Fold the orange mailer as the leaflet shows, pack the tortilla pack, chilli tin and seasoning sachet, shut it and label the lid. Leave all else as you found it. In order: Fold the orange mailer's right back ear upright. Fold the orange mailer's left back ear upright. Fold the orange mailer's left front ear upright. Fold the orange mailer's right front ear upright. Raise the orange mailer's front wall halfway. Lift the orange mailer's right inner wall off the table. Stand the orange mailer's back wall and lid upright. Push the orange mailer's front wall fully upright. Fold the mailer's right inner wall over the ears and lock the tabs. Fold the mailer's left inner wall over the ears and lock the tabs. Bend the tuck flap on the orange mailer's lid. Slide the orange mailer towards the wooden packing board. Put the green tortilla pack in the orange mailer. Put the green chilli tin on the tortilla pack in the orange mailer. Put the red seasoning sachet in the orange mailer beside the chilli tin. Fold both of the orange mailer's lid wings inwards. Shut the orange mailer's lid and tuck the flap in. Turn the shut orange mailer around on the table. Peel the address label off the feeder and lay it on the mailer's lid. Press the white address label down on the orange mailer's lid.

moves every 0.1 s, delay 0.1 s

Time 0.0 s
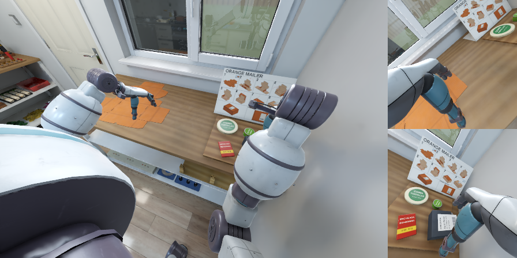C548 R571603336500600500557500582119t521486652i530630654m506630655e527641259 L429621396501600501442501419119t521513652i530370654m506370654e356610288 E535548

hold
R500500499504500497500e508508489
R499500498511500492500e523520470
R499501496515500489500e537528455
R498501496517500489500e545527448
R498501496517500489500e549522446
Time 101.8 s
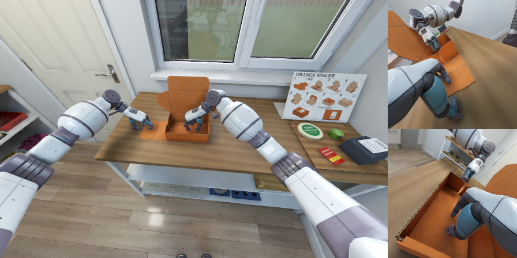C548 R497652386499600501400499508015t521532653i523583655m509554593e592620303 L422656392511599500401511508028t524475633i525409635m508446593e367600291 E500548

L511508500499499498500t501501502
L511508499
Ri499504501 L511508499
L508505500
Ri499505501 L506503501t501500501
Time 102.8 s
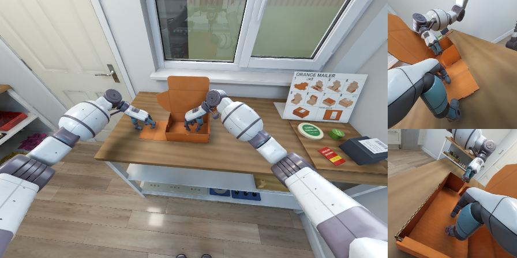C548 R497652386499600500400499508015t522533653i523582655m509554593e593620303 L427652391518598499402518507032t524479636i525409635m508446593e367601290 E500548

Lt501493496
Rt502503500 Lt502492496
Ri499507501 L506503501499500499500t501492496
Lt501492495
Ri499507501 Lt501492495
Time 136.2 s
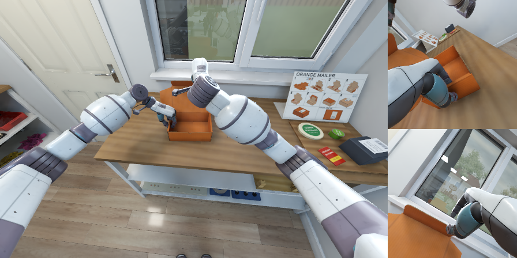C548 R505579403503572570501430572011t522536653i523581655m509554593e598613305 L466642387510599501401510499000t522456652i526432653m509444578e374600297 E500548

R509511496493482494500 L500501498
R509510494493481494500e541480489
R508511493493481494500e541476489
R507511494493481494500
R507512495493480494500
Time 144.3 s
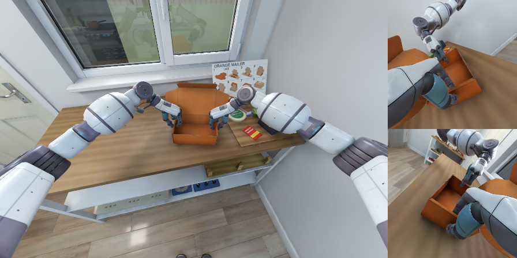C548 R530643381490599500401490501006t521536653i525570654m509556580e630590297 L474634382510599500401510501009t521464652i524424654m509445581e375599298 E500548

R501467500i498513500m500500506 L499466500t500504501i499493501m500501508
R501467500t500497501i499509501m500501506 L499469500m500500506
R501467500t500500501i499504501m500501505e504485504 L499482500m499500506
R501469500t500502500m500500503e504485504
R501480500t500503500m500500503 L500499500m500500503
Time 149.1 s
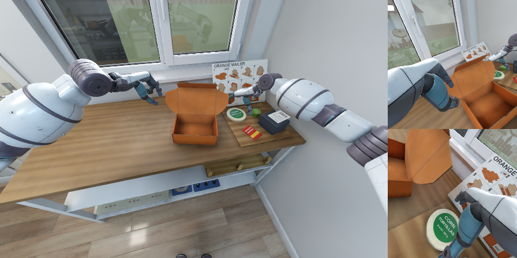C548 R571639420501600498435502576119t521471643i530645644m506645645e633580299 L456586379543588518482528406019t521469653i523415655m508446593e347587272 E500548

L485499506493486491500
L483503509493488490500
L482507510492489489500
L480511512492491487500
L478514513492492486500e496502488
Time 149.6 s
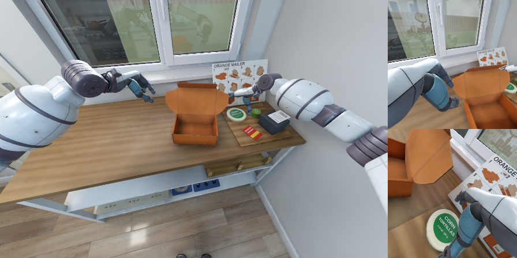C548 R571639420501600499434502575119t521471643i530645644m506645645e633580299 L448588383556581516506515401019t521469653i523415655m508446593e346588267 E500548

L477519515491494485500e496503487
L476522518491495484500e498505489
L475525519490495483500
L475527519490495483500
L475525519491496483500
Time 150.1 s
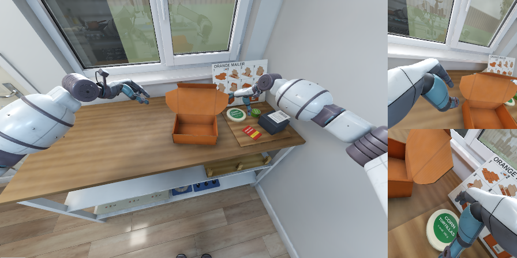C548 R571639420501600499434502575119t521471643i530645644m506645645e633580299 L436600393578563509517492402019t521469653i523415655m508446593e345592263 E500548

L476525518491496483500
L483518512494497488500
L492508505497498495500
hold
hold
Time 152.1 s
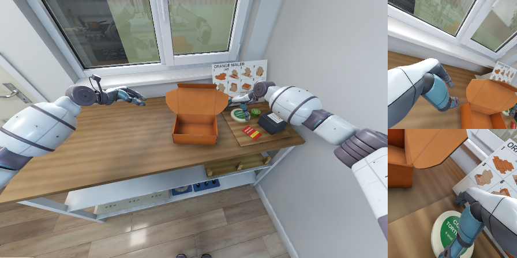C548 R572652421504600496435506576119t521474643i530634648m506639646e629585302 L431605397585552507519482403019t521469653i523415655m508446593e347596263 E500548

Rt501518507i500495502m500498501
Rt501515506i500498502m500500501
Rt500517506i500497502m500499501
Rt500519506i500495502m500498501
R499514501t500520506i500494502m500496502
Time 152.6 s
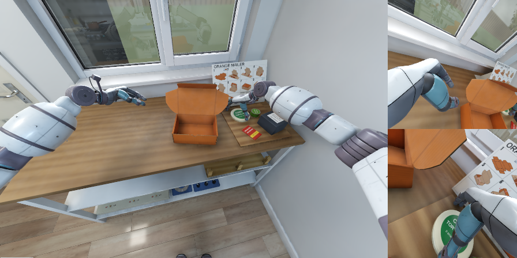C548 R572651421504600496435506576119t521477646i530631650m506637648e629585302 L431605397585552507519483403019t521469653i523415655m508446593e347596263 E500548

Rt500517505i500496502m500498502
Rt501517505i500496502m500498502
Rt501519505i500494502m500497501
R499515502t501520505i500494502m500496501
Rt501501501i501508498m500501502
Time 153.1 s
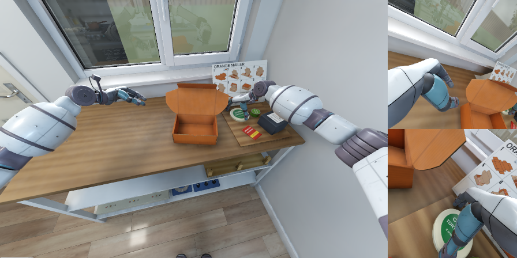C548 R572650421505600495435507576119t521482649i529626653m506633650e629584302 L431605397585552507519483403019t521469653i523415655m508446593e347596263 E500548

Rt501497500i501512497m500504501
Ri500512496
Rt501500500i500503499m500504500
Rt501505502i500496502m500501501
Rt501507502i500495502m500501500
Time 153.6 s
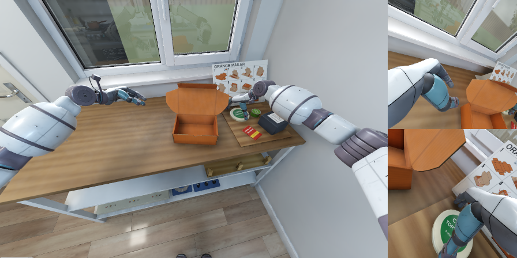C548 R571650422504600496435505576119t520477647i530637650m506635652e629585302 L431605397585552507519482403019t521469653i523415655m508446593e347596263 E500548

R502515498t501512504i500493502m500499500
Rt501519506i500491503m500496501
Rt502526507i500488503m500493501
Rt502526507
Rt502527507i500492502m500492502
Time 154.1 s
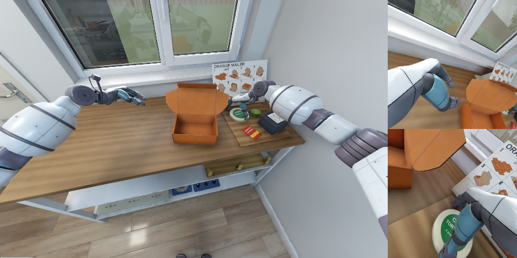C548 R572650421504600496435506576119t520481649i530623654m506630652e630584302 L431605397585552507519483403019t521469653i523415655m508446593e347596263 E500548

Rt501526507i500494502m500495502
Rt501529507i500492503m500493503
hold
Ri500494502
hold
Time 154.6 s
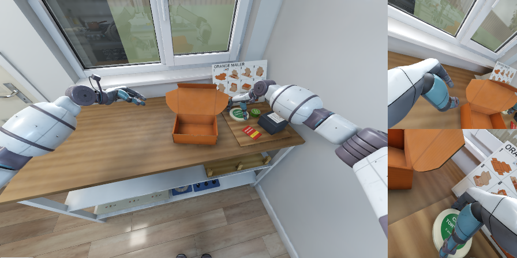C548 R572650422505600496435506576114t520485651i530614658m506624655e630584302 L431605397585552507519483403019t521469653i523415655m508446593e347596263 E500548

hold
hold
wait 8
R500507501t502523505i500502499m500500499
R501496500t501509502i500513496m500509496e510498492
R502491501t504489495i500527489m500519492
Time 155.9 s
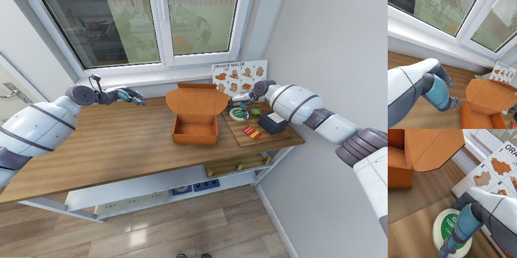C548 R572648420504600496435506576109t520492653i530619656m506626654e631583300 L431604397585552507519482403019t521469653i523415655m508446593e347596262 E500548

R504491501t502480490i500525489m500519491
R505493500t498481491i500517491m500512494
R506497500t496491494i500507495
R507501501t500497497
R507502502
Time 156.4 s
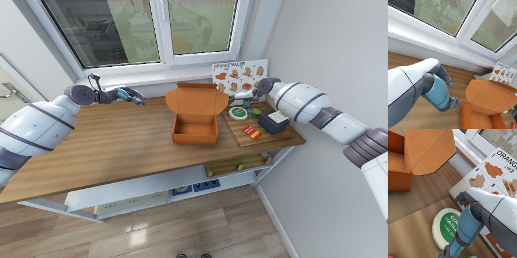C548 R574645421501600499434502575119t520472643i530644644m506645645e633582299 L431604397585552507519483403019t521469653i523415655m508446593e347596262 E500548

R507501502
R506501501
hold
R501501500
hold
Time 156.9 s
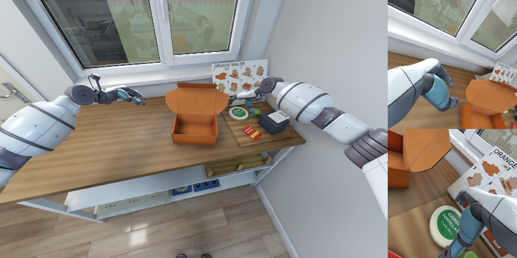C548 R576644421501600499434502575119t522471642i530644644m506645645e633582298 L431604397585552507519483403019t521469653i523415655m508446593e347596262 E500548

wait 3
R500502499
hold
hold
R500502500
hold
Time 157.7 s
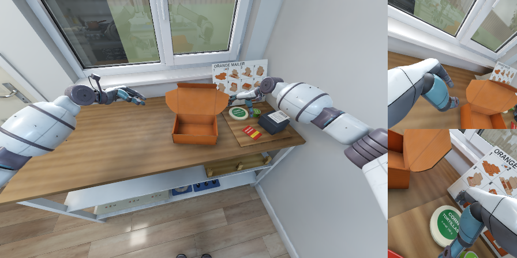C548 R576645421501600499434502575119t522471642i530644644m506645645e633582298 L431604397585552507519482403019t521469653i523415655m508446593e347596262 E500548

R500502501500499500500
R500506502500492500500
R499512504500485500500
R498516505500483500500
R498516505500484500500
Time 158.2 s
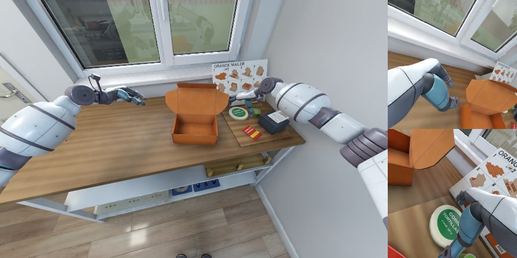C548 R576648423501600499425501566119t522471642i530644644m506645645e628584302 L431604397585552507519482403019t521469653i523415655m508446593e347596262 E500548

R500516503499490500500
R500517501499495500500
R500512500
Rt499501502i500500501m500500501
R500507500t499502502i500501500m500501500
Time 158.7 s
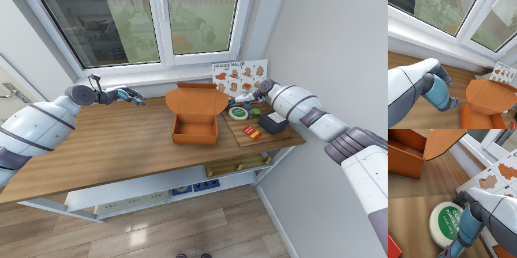C548 R576653424500600500417500556119t522471642i530645644m505645644e624587304 L431604397585552507519483403019t521469653i523415655m508446593e347596262 E500548

Rt500505502i500497501m500499501
Rt500512505i500492503m500496502
R499505500t500519507i500488505m500493503
hold
Rt501514504
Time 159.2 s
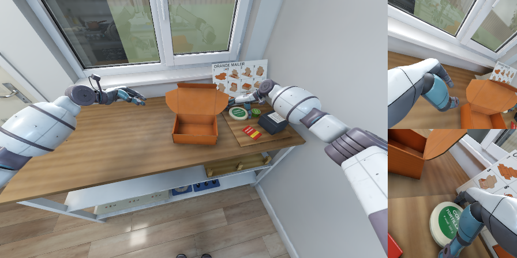C548 R576653424500600500417500556119t521481647i530637647m506643645e624587304 L431604397585552507519482403019t521469653i523415655m508446593e347596262 E500548

Rt501512504i500494502m500495502
Rt501512503i500493502m500495502
Rm500494502
R501508500t501512503i500493503m500494503
Rt501512503i500493503
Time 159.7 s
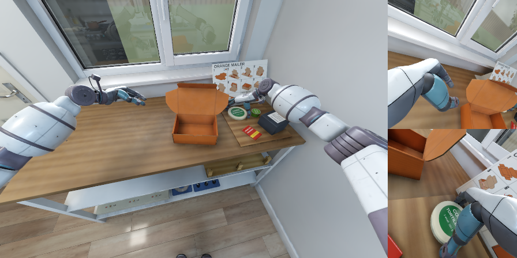C548 R576652424501600499417501556119t521485649i530635648m506641646e624586305 L431605397585552507519482403019t521469653i523415655m508446593e347596262 E500548

R501508500i500493503m500494503
Rt500512503i500493503m500493503
Rt500513503i500493503
hold
Rt500514503i500492503m500492503
hold
hold
Rt500515503i500491503m500492503
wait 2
R501507500
R500505500
R500501500t500513503
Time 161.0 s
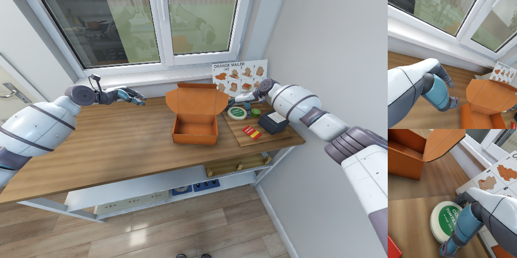C548 R576652424500600500417500556119t521488650i530634651m506639649e625586305 L431604397585552507519482403019t521469653i523415655m508446593e347596262 E500548

R501495499t500512503e503493501
R502485496i499490503e508489499
R502475492t501512503i499489503m500497501e512486495
R501467483500499499500
R500464475500497500500
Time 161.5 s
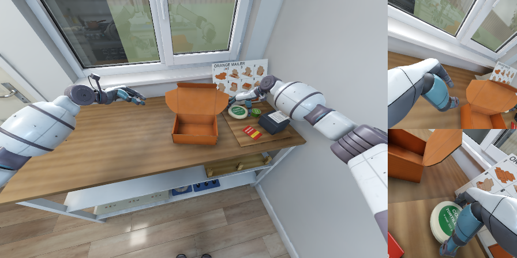C548 R576645421501600499417502556119t521487651i530634651m506633651e630581301 L431604397585552507519482403019t521469653i523415655m508446593e347596261 E500548

R497470464499494500500t501514503
R495479456499492500500
R493484450499490500500e528492471
R491485447499489501500t500514503i499488504e527491471
R488485449499489501500
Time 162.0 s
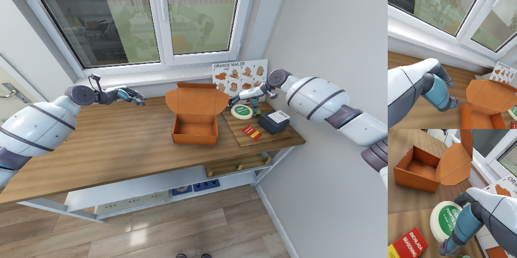C548 R574632402502600500411502545119t521488651i530634650m506633651e643577288 L431604397585552507519482403019t521469653i523415655m508446593e347596262 E500548

R485488452499490501500
R479490460499490501500
R474492467498491500500
R467494476498492500500
R462496482499493500500e493502510
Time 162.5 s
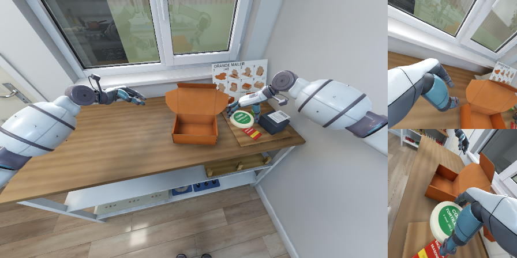C548 R564626381502600500404502529119t521488652i530634651m505633651e648576282 L431604397585552507519482403019t521469653i523415655m508446593e347596262 E500548

R455499490499493501500e486505517
R451500496499494501500e480507523
R446501501499495501500e474509529
R445503504500495500500e471510531
R444503505500495500500e468510531
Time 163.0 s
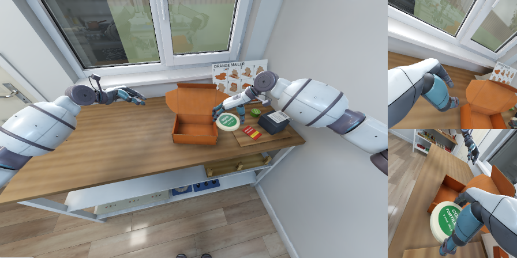C548 R540626378502600499402502519119t521488652i530634651m505633651e638579294 L431605397585552507519482403019t521469653i523415655m508446593e347596262 E500548

R444502505500495501500e466509530
R444502505500495501500e465508530
R444503504500495500500
R444503504500495500500t501515503i499487504m501499500
R447501505501496500500
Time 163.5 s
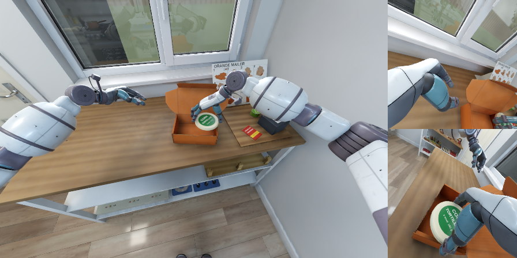C548 R512627380502600499401502510119t521488652i530634651m505633651e619583310 L431605397585552507519482403019t521469653i523415655m508446593e347596262 E500548

R466501503
R487500501501499501500
hold
hold
R501500499
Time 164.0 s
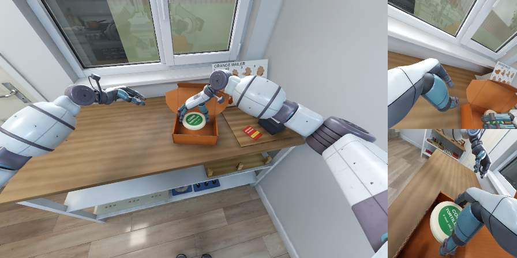C548 R500627381501600500400501507119t521488652i530634651m506634651e613585314 L431604397585552507519482403019t521469653i523415655m508446593e346596262 E500548

hold
R499499500
hold
hold
hold
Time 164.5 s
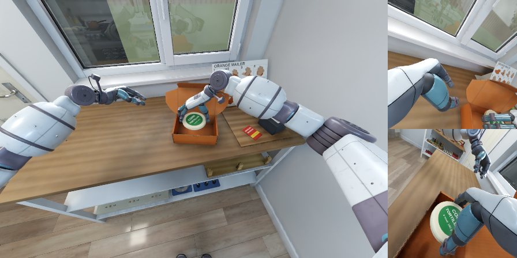C548 R500627381501600500400501507119t521488652i530634651m506634651e613585313 L431604397585552507519482403019t521469653i523415655m508446593e347596262 E500548

hold
hold
R499515500
R500530500e498510496
R500541499e497514495
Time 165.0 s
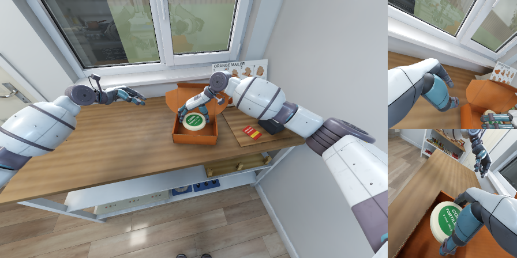C548 R500633381502600499400502507119t521488652i530634651m506634651e612587313 L431605397585552507519482403019t521469653i523415655m508446593e347596262 E500548

R500537500
R500536499
R500533500
R500526500
R500520500t501512502i499489503m500499500
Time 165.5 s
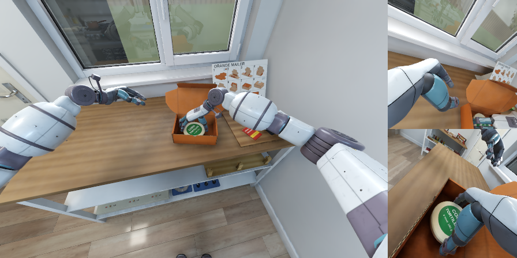C548 R500652381501600500400501507119t521488652i530634651m506634651e611594310 L431605397585552507519482403019t521469653i523415655m508446593e347596262 E500548

R500510500t500504501i500496501m500499500
R500503500t500499500i500501500m500501500
R500502500500500499500i500501500m500501500
Ri500501499m500502499
Rt500499500
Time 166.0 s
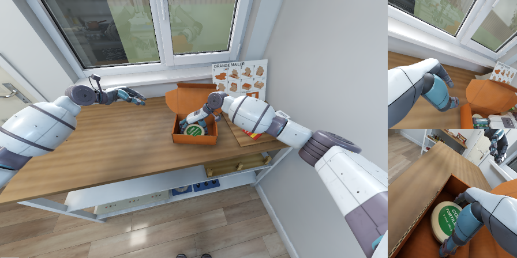C548 R500653381501600500400501507119t521486651i530636650m506634650e610596310 L431605397585552507519482403019t521469653i523415655m508446593e347596262 E500548

Rt500498500i500503498m500504498
R501501500t500494498i500507495m500510495
Rt500491496i500508495m500513493
Rt500493496i500504497m500509495
Rt500496497i499500500m500502499
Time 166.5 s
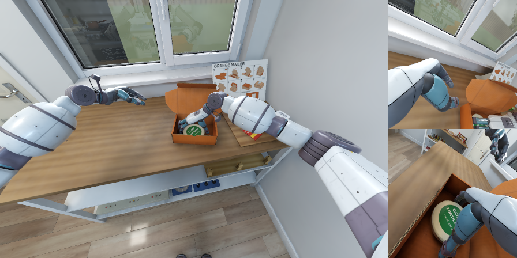C548 R500654381502600500400502507119t521477647i530643645m506648643e610596310 L431605397585552507519482403019t521469653i523415655m508446593e347596262 E500548

Rt500500499i500498502m500498502
Rt500501500i500497502m500496503
Ri500497502
Ri500497502m500497502
Rm500497502
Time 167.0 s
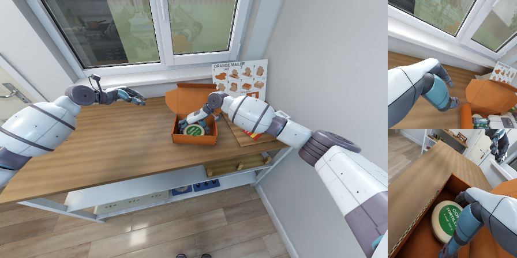C548 R500654381502600500400502507119t521477647i530640648m506643646e610596310 L431605397585552507519482403019t521469653i523415655m508446593e347596262 E500548

Ri500498501m500497502
Rm500497502
hold
Rm500498501
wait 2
Rm500499501
hold
R500499500m499498501
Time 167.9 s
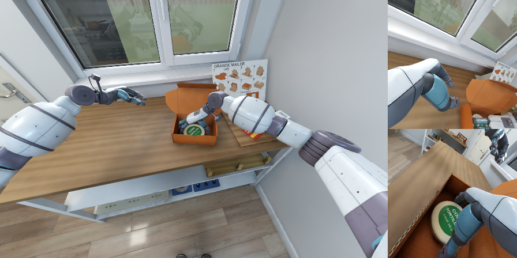C548 R500653381501600500400501507119t521478647i530638649m506639650e610596310 L431605397585552507519482403019t521469653i523415655m508446593e347596262 E500548

R500489500
R500478500
R500467500m500501500e504483506
R499464500e504482507
R499459500e504481508
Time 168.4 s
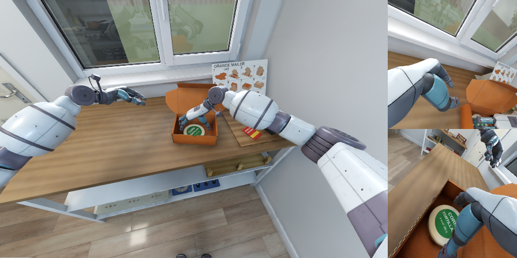C548 R500640381502600500400502507119t521478647i530638649m505639650e612590312 L431605397585552507519482403019t521469653i523415655m508446593e347596262 E500548

R499461499e503484507
R500473500
R500489500
hold
hold
